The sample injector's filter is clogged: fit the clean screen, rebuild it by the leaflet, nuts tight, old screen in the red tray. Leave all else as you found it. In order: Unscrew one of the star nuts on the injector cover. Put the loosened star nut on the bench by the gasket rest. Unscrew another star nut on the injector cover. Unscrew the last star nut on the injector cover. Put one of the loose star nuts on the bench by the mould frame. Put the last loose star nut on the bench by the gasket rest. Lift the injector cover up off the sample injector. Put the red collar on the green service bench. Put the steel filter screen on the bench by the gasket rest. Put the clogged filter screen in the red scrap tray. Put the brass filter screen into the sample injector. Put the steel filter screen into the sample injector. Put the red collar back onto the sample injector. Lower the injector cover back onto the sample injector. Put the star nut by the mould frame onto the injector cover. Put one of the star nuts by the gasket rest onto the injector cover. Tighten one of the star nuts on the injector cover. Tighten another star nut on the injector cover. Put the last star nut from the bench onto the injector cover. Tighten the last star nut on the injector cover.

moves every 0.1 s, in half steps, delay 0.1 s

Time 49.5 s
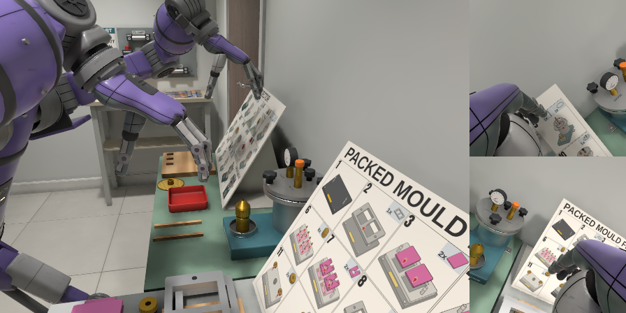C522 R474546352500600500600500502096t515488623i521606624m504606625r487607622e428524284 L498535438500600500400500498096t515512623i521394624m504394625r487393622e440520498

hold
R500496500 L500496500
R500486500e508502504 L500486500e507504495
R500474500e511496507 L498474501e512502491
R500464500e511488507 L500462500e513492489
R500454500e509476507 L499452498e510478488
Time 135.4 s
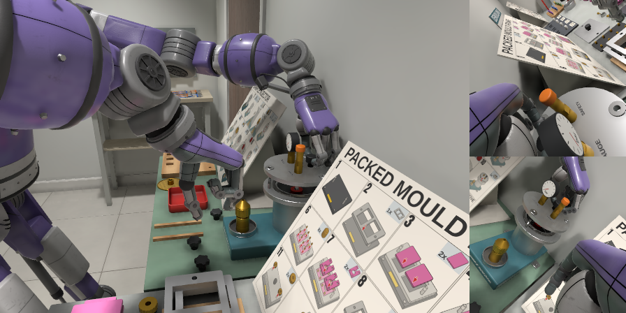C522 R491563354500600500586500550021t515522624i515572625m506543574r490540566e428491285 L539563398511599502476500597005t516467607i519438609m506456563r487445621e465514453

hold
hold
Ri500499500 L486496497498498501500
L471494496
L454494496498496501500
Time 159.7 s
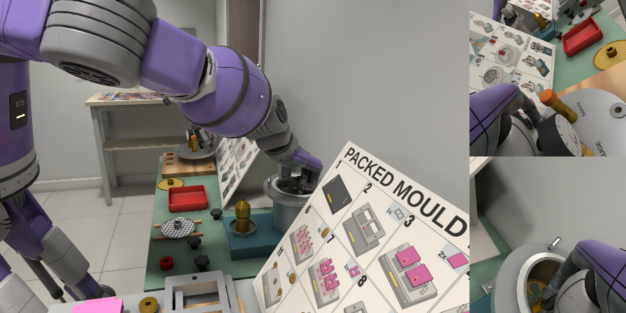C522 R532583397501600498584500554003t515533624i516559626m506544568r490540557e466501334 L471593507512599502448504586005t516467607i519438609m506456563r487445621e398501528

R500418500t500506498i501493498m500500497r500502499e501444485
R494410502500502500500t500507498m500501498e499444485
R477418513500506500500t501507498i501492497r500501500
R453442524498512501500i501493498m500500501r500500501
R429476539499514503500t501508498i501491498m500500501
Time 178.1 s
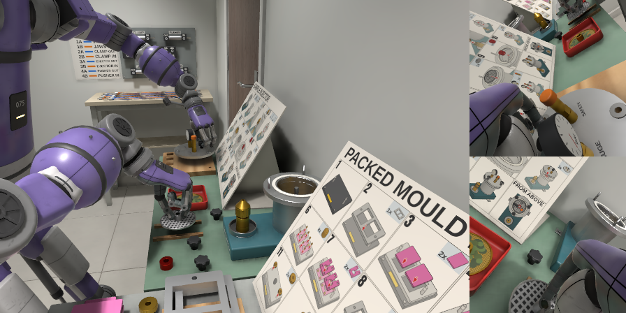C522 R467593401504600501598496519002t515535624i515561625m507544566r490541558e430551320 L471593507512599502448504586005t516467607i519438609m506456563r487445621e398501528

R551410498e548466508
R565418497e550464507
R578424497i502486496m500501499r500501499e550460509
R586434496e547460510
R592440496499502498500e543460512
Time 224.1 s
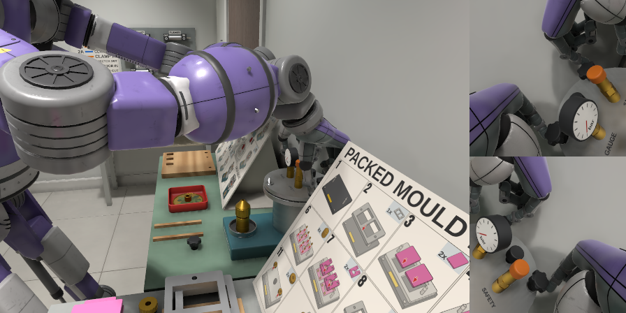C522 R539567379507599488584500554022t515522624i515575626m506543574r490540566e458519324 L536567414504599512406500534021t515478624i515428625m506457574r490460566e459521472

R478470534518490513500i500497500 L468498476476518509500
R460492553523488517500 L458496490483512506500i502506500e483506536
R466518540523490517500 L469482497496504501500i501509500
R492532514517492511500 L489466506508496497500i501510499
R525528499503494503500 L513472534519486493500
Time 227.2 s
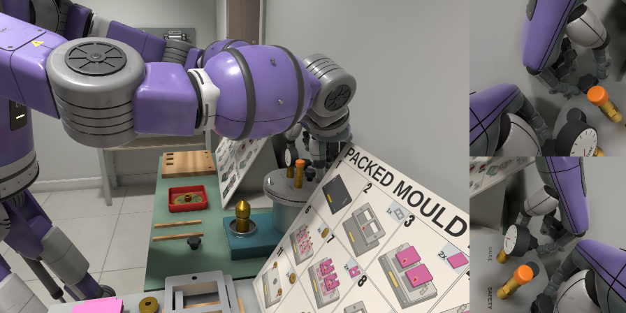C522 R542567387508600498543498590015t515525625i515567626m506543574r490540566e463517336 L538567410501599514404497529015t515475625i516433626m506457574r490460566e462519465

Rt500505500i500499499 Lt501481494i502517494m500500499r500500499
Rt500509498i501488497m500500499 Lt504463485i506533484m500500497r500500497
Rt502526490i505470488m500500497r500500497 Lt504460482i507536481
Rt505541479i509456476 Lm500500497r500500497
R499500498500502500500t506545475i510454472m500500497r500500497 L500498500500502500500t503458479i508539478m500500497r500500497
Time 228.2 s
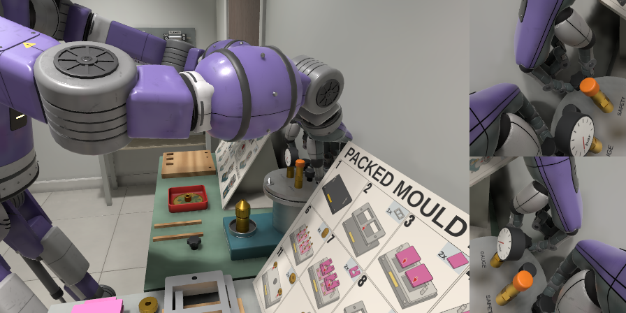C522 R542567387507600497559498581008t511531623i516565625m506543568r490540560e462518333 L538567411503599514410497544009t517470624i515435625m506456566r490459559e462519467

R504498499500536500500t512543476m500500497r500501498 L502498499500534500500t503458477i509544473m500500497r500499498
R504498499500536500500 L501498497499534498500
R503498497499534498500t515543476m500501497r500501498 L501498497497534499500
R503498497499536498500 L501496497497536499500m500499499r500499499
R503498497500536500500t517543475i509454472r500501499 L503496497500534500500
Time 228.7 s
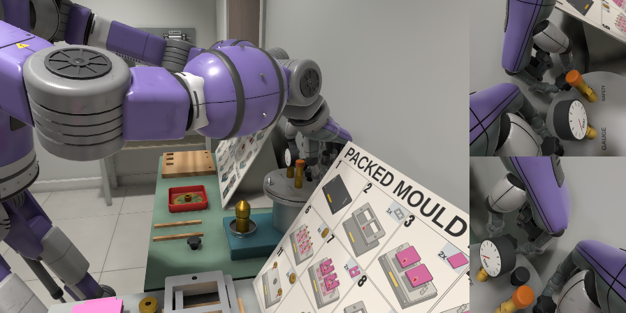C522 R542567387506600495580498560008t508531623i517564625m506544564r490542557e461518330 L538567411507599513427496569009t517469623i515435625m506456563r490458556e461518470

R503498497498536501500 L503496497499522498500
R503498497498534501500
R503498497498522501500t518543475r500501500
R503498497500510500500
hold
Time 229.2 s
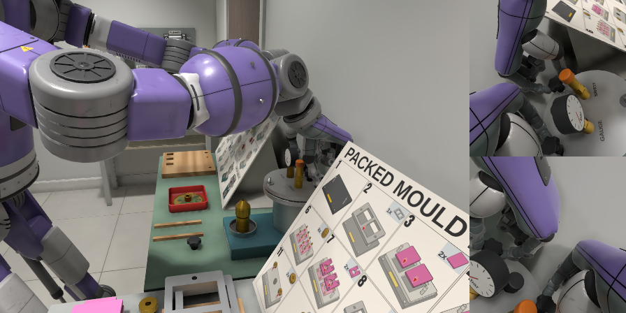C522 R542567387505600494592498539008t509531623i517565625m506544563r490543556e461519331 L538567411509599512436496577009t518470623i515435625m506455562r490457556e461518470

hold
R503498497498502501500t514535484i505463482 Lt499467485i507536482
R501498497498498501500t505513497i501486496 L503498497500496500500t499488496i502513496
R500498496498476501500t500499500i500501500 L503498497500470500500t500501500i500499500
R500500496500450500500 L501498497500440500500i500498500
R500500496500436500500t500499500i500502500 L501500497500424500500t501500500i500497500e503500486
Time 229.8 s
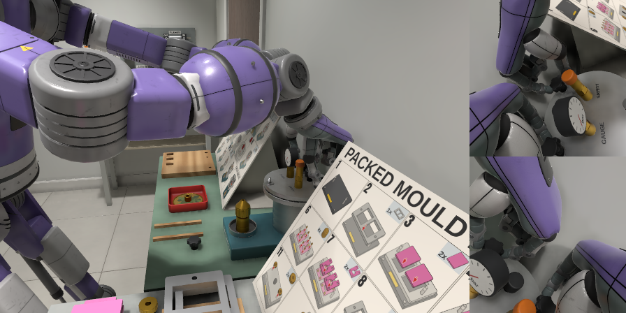C522 R542567387505600494589498545011t510529624i517565626m506544563r490543556e461519330 L538567411507599513430496571012t518472624i515435625m506455562r490457556e461518470

R501500497500430500500t499499500i500502500 L503500497500424500500t501500499i500498500
R502500499500430500500t500494500i500505500m500500502r500499501 L503500497499452498500t501505500i500495500m500500502r500501502
R500500500500436500500t503493500i499507499m500499506r500498505 L502500499499480498500t500505500m500501506r500501505
R500498500500460500500t504494500i498506499m500498507r500497506 Lt498505500i500497500m500502507r500501505
R501498502500484500500t504498500i499501500m500499507r500498506 Lt498502500m500501507r500501506
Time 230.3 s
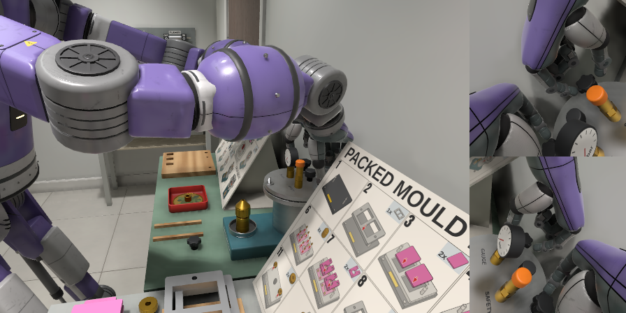C522 R543567386508600497550498587019t511524624i517572625m506544565r490542558e463517334 L538567410501599514405497530020t518477624i515429625m506456565r490458558e462519466

R500500500i499497500m500500505r500499505 Lt498500500m500500506r500501505
Lt499499501r500501504
Rm500501502r500500502
Lr500500501
Lt500495500i500503501m500500501r500500501
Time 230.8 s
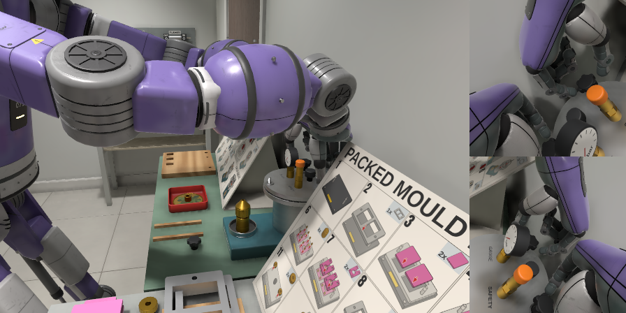C522 R543567386508600498543498590021t514521624i515572625m506543573r490540565e463516336 L538567410501599514405497530021t515479625i515428625m506457574r490460565e462519466

Lt500494500
Li500504500
Lt499500500i500507500
Li500507500
R500500500 Li500506500
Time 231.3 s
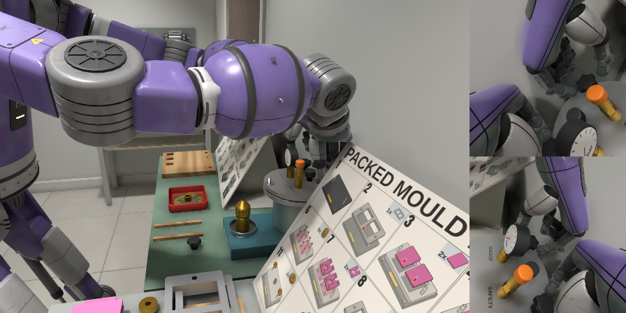C522 R542567386508600498543498590021t514521624i515572625m506544574r490540566e463516336 L538567410501599514405497530015t515475625i515433626m506457574r490460566e462519466

Lt501489497i501509497
Lt503473492i504523491m500500497r500500497
Lt504463485i506533484
Lt503462484i507535482m500500497r500500497
L499502498500506500500t503460481i508539478m500500497r500500497
L499502498500516500500t504456477i509542474m500500497
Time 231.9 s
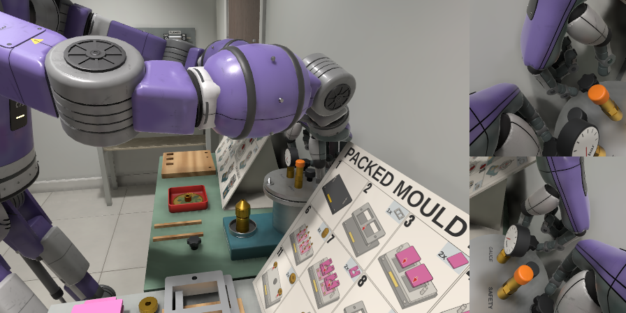C522 R542567386508600498543498590021t514521624i515572625m506544574r490540566e463516336 L538567411501599514405497530010t516472624i516437625m507457571r490460563e462518466

L499504498500524500500t505455475m500500497r500500497
L499504498500526500500i509542474m500500497r500499497
L499504498501526502500t503455476m500500497
L499504496501528502500t502456476m500500497r500499497
L499504496500528500500
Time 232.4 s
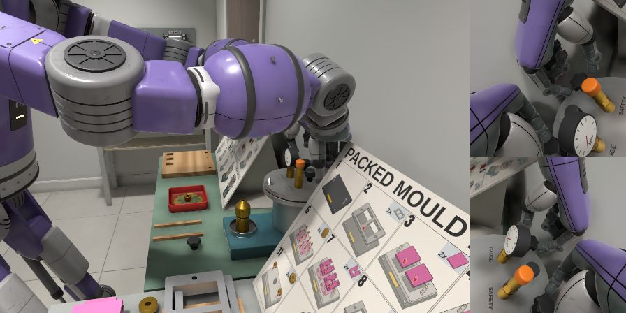C522 R542567387508600498543498590021t514522624i515572625m506544574r490540566e463516336 L538566411504599514411497546008t519470624i515437625m507457567r490459559e462518468

L499506496500528500500t500457476i510543473m500499498r500499498
L499506496499528503500
L499506496499528503500
L498506494500528500500t497457477m500499499r500499500
L498506494500528500500
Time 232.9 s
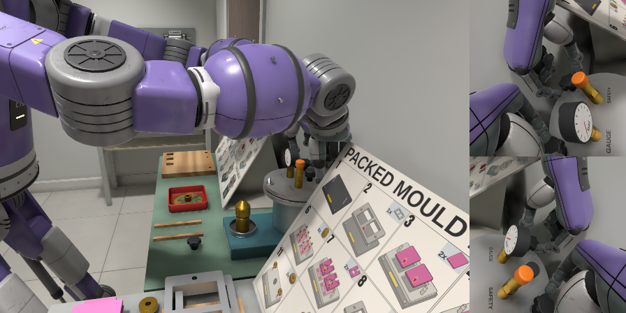C522 R542567387508600498543498590021t514522624i515572625m506544574r490540566e463516336 L538566411507599513424497565009t521470624i515437625m507456564r490458556e461518470

L498506494501530502500
L499506496501530502500
L499506496501530502500
L497506497501528502500
L497506497501528502500t495457477
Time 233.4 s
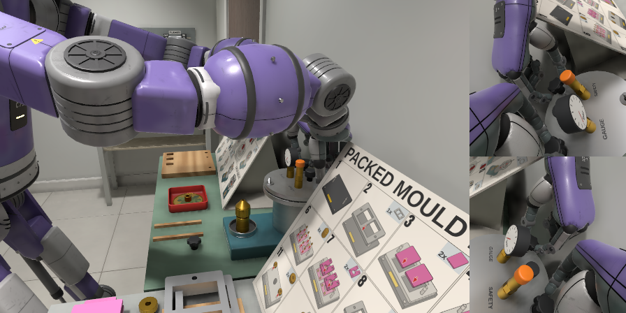C522 R542567386508600498544498590021t514522624i515572625m506544574r490540566e463516336 L538566411510599511442497581009t521470624i515437625m507455563r490457556e462517470

L497506497500528500500t495458477i509544472
L498506494500524500500
hold
hold
Lt494458477
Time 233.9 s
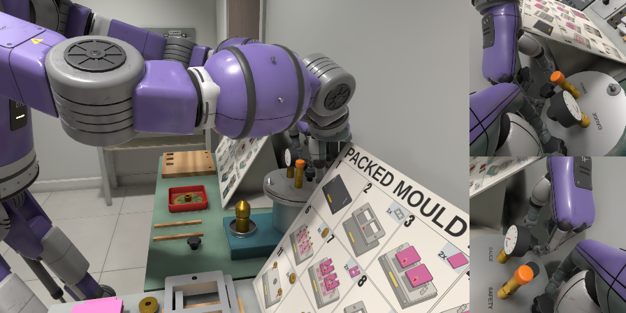C522 R542567387508600498544498590021t514522624i515572625m506544574r490540566e463516336 L538566411512599509458497591009t521470624i515437625m507455563r490457556e462517468

hold
R500484500500502500500 Lt496477492i505525490
R499456498500504500500 Lt501500500i500501500
R489434498501514502500e497472463 L497506497t500501500i499499500
R468432499503526501500e488474438 Lt499500499i498498500
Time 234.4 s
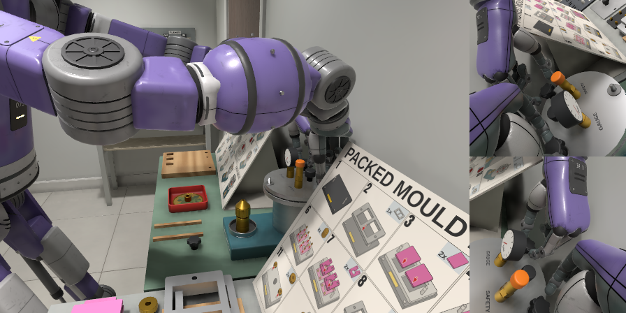C522 R542563386508600498545498589021t514522624i515572625m506544574r490540566e463515334 L539566411512599509458497591011t522472624i518437625m507455563r490457556e462517468

R446446499503536501500 L498506501501496502500t499500499i499497500
R432470500503538503500 L500506500501486502500t500501500i500497500e500496506
R423490499503538503500 L500504500500484500500t498507500i500493500m500501504r500501504
R419502500503538503500 Lt495507500i500492500m500500506r500501505
R417514501503538503500 Lt495505500i500496500m499500506r500501505
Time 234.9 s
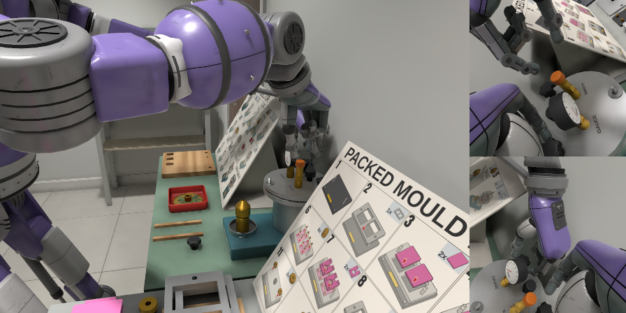C522 R528551386507600497569497572021t514522624i515572625m506544574r490540566e457512317 L538567410511599510452497588017t521475624i515431625m507455564r490457557e462517469

R415524500503538503500 Lt496500500i500501500m499500506r500501505
R412534498502540506500 Li500502500m500501505r500501504
R415540500502540506500 Lm500500502r500501504
R413550500501540504500 L500484500m500500502r500501502
R415556500503538503500 L500454500
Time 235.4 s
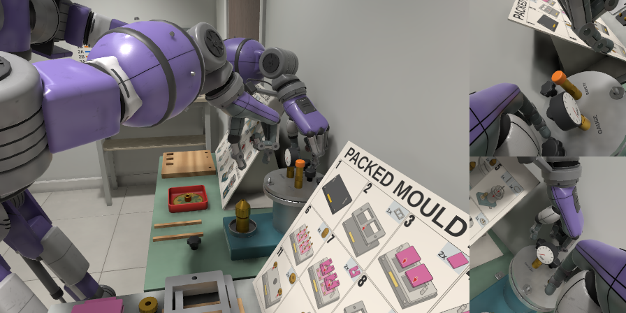C522 R506558386503600498590498544021t514522624i515572625m506544574r490540566e449518309 L538567411511599510451497587022t515479624i515428625m506456573r490459565e462517469

R418562498503538503500e475544503 L497422503500498500500
R418574498501540504500e474550510 L491402510499496503500
R425582500501538502500e472556517 L480394522499496503500
R437590502501536502500 L469396531497494503500
R453592500501532502500 L457408544497494503500
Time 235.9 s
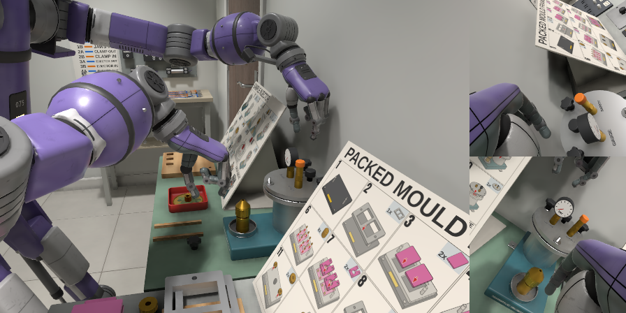C522 R485575386501600499599499510021t514522624i515572625m506544574r490540566e442531309 L536547412510599509449497586022t515479624i515428625m506456574r490460566e463508474

R470584500501524502500 L447418554497492503500
R485560499501514502500 L438434563497492503500
R494528500 L432446570495490504500e455480581
L424460577496490506500
R500500500 L420472579496490506500
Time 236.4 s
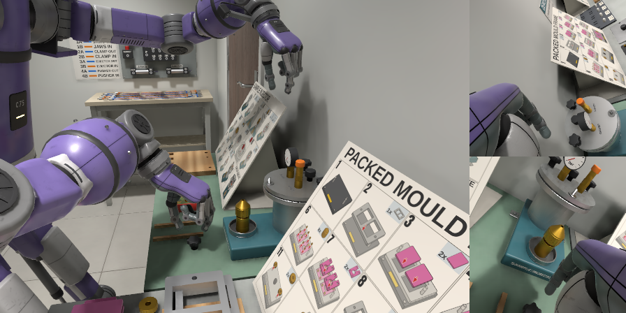C522 R478593386500600500600500492021t514522624i515572625m506544574r490540566e435542313 L522527427508599507443499582022t515479624i515428625m506456574r490460566e455502493

L418488579496490506500
L421498580496490506500
L421512580496492506500
L421522580496490506500
L423536575496490506500
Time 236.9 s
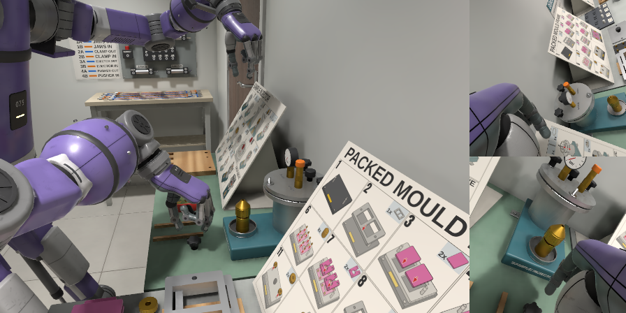C522 R478593386500600500600500492021t514522624i515572625m506544574r490540566e435542313 L501524447504600504436500577022t515479624i515428625m506456574r490460566e435501513

L426550572496490506500
L441562558495492504500
L461568540497492503500
L482554520
L493530509499498503500
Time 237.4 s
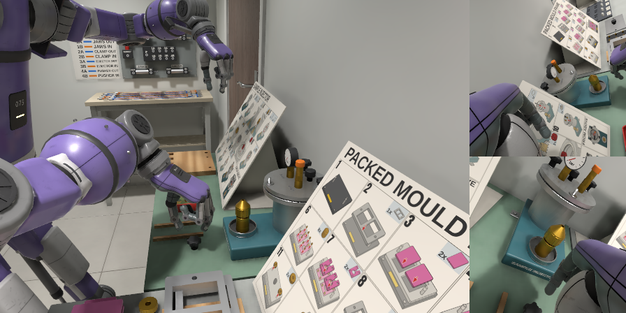C522 R477592386500600500600500492021t514522624i515572625m506544574r490540566e435542313 L485537464501600500430501571022t515479624i515428625m506456574r490460566e411499526

hold
hold
hold
R500506500500514500500
R502510499500528500500e505518526
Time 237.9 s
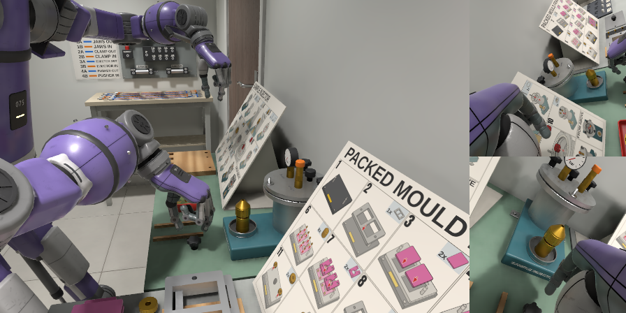C522 R478592386500600500600500492021t514522624i515572625m506544574r490540566e435542313 L484540465500600500429500571022t515479624i515428625m506456574r490460566e409499526

R503514501500534500500e505522532
R503514501499534498500e502522533 L500500500
R500518500500530500500
R500524500500524500500
R500528500498514501500
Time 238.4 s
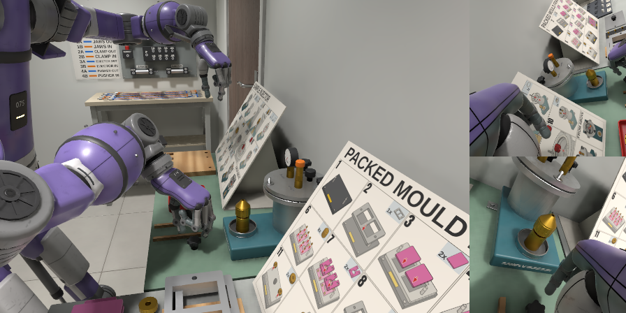C522 R478596386500600501594500466021t514522624i515572625m506544574r490540566e435547321 L484540465500600500429500571022t515479624i515428625m506456574r490460566e409499526

R500528500498506501500
R500518500
hold
hold
hold
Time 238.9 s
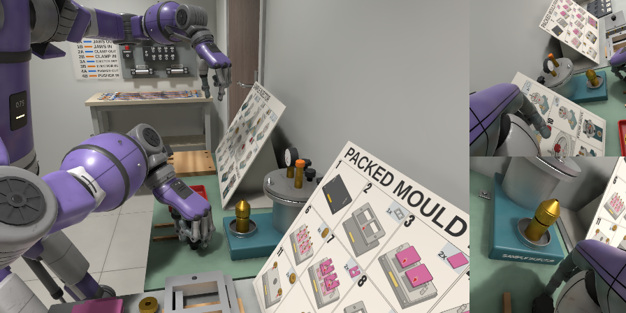C522 R478601386500600500591500459021t514522624i515572625m506544574r490540566e434549323 L484540465500600500429500571022t515479624i515428625m506456574r490460566e409499526

Rt501504500i500496500
hold
Ri500496500
Rt500503500i500496500
Ri500496500
Rt500503500i500498500
Ri500497499
Rt501508498i501491497m500500498r500501498
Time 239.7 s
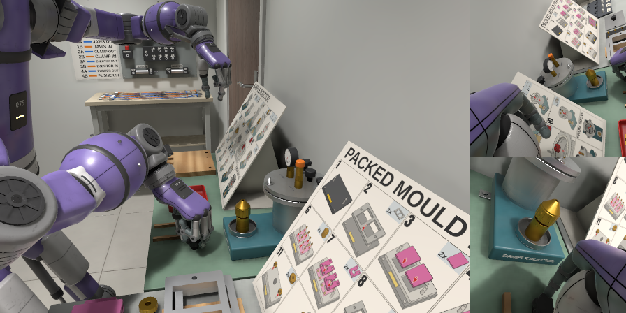C522 R478601386500600500591500459014t515526624i515567625m506544574r490540566e434549323 L484541465500600500429500571022t515479624i515428625m506456574r490460566e409499526

Rt501513497i502486496m500500497r500500497
Rt501514496m500500497r500500497
Rt501511497i501490498m500500497r500500497
Rt501510498i501493499m500500497r500500497
R500498500t501505499i501496499m500500497r500500497
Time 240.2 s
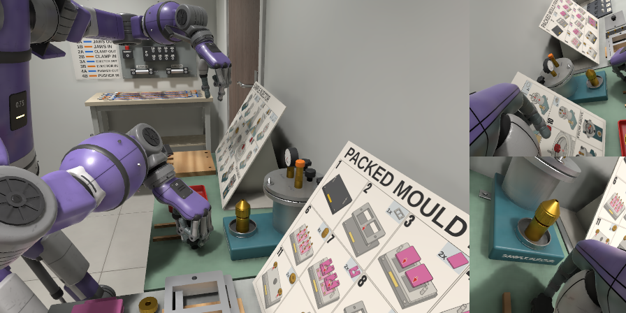C522 R478601386500600500591500460011t515528624i515564625m506544570r490540561e434549323 L484540465500600500429500571022t515479624i515428625m506456574r490460566e409499526

R500490500t501507498i501493498m500500497r500500497
R503472501500502500500t501506499i500495499m500500497r500501497
R507450502500508500500m500500497
R521430505500518500500t501507499i501494499m500500497r500501499e528486519
R540418511500528500500i501492498m500501498r500502499e542482540
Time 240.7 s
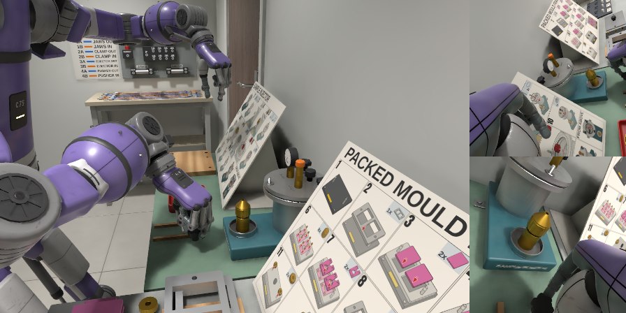C522 R479594386500600500590500456012t515528624i515565625m507544565r490541557e435548323 L484540465500600500429500571022t515479624i515428625m506456574r490460566e409499526

R556418513500532500500t501509498i501491498e565460544
R561426516500532500500t501511497i501489497m500501499e596414535
R565430514498532501500t501509498i501491498e603384530
R571428514498534501500t501511497i501490497e589380539
R574432515500536500500t501512497i502488497e564400547
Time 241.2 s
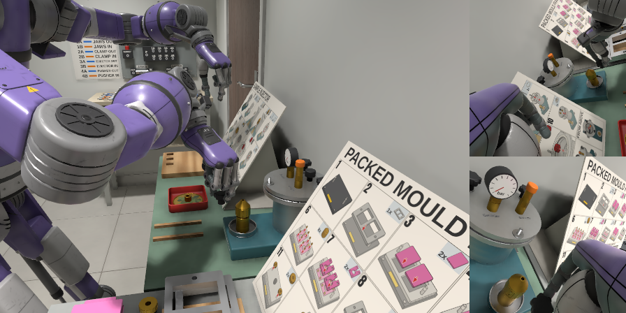C522 R494574389500600500574500433012t515528624i515564625m507545563r490543556e455532333 L484540465500600500429500571022t515479624i515428625m506456574r490460566e409499526

R579434518500538500500t501514496i502486496e551408556
R575444517500536500500t502515495i503485495e537416561
R573452518500538500500t502516495i503484495e528424564
R561472514500534500500t502517496r499500499e519442563
R541500508500526500500e509466548
